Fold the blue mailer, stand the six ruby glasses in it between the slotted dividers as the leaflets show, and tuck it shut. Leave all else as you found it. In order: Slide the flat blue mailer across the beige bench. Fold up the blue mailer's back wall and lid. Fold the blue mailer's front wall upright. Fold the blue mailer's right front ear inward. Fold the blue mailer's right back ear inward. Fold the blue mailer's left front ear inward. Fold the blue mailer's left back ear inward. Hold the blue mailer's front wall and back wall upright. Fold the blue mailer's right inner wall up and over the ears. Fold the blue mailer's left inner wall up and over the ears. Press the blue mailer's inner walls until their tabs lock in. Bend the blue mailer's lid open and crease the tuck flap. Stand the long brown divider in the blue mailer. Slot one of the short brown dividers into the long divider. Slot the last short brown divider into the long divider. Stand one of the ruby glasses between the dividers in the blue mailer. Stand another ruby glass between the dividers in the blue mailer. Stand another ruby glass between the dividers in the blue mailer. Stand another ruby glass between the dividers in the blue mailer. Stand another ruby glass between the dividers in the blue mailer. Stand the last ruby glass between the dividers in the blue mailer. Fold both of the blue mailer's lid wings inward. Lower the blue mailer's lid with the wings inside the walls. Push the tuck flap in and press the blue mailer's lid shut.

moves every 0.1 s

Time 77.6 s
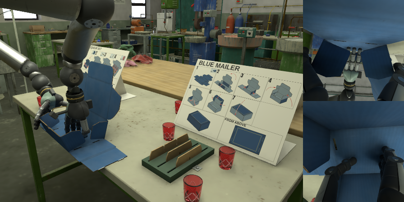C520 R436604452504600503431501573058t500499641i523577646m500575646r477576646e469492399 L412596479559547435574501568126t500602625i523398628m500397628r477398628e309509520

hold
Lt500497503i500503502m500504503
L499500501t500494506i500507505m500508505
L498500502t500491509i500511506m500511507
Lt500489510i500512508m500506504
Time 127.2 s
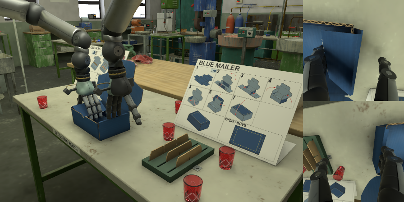C520 R478584451513599493433514573126t500424645i523575646m500575647r477574646e499470405 L430598504501600501432500573126t500575645i523425647m500426647r477425646e372495537

Ri500493503
Rm500497501 Lt500504497i500499498m500498498r500499500
Rr500499501 Lt500499500i500507502m500507502
Lt500479507i500514504m500514504
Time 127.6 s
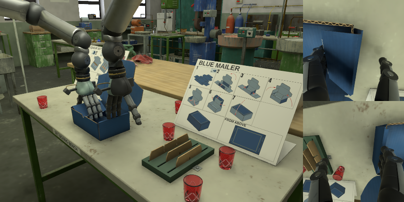C520 R477584451513599493433514573126t500424645i523575646m500574647r477574647e499470405 L430598504502600501432500573126t500576644i523428647m500428647r477424646e372495537

Ri500493503m500497501 Li500514504m500514504r500502500
Ri500492503 Lt500478507i500514504m500514504r500514505
Rm500496501 Lt500478504i500514503m500514503
Lt500477503i500514503m500515503r500514504
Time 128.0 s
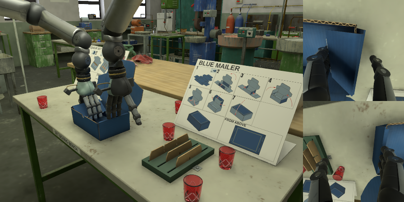C520 R478584451513599493433514573126t500424645i523575646m500574646r477574647e499470405 L430598504502600501432500573093t500550652i523439650m500439650r477434650e372495537

Lt500477502i500515502m500515502r500514503
Ri500491503 Lt500477500i500515502m500515502r500515503
Lt500480499i500515502m500515502r500515503
Lt500484498i500515501m500515501r500515502
